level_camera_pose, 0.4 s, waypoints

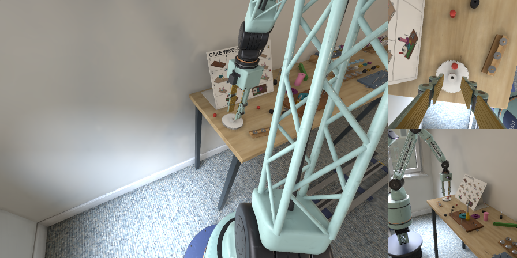R 202 533 618, 0 100 0, 44 0 -90, 48. Base. Camera 608, 0 73 68, 100 0 0
R551633404500600500544500410048 B500500500

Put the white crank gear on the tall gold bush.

R551643404500600500544500410048
